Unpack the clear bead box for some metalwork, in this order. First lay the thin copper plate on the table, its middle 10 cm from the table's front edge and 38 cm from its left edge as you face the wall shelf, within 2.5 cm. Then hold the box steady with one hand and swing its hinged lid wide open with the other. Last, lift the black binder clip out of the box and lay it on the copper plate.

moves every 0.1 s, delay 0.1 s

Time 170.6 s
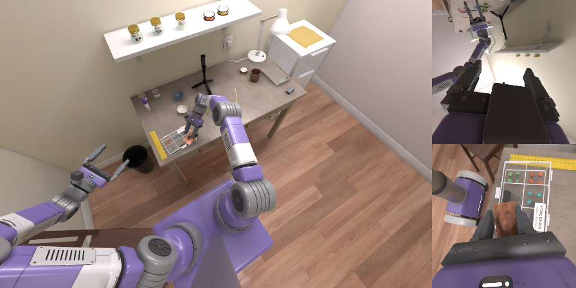C563 R458716374460576449421500562046e510629349 L399649315540519590421458544094e401574232

hold
R500500500500500500497
hold
R500500500500500500497
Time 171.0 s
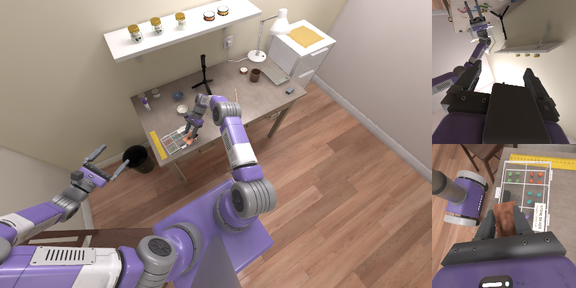C563 R458716374460576449421500562040e510629349 L399649315540519590421458544094e401574232

hold
R500500500500500500497
hold
R500500500500500500497
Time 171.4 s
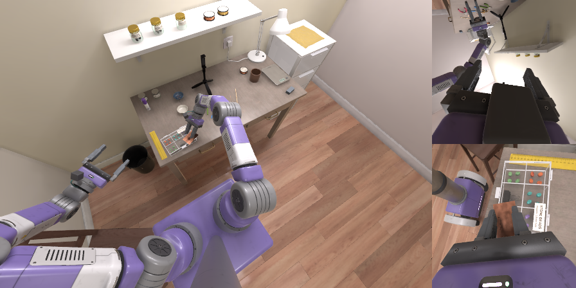C563 R458716374460576449421500562034e510629349 L399649315540519590421458544094e401574232

hold
R500500500500500500497
hold
R500500500500500500497
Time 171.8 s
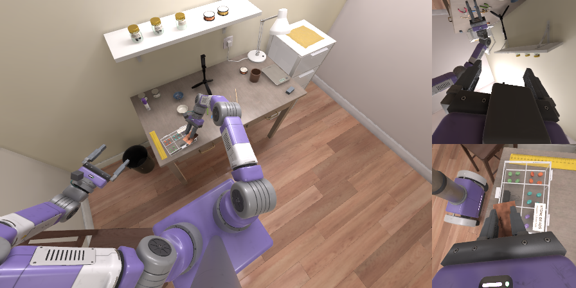C563 R458716374460576449421500562028e510629349 L399649315540519590421458544094e401574232

hold
R500500500500500500497
hold
R500500500500500500497
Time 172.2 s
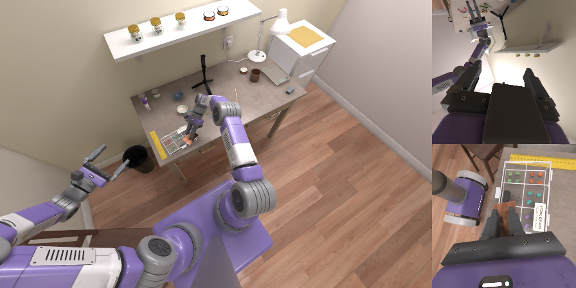C563 R458716373460576449421500562022e510629349 L399649315540519590421458544094e401574232

hold
R500500500500500500497
hold
R500500500500500500497
